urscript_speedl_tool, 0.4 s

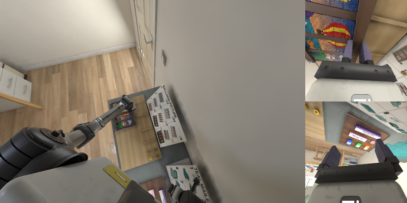R 128 719 -244, -17 98 -13, 79 6 -61, 94. L -185 914 277, 0 100 0, 96 0 29, 21. Base. Camera 1796, 0 93 36, 100 0 0

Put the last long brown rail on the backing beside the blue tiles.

speedl(in_tool([0.000, 0.000, 0.000, 0.00, 0.00, 0.00]), a=5) # right
rq_move(0) # right
speedl(in_tool([0.000, 0.000, 0.023, 0.00, 0.00, 0.00]), a=5) # left
rq_move(255) # left
set_base([0.000, 0.000, 0.000])
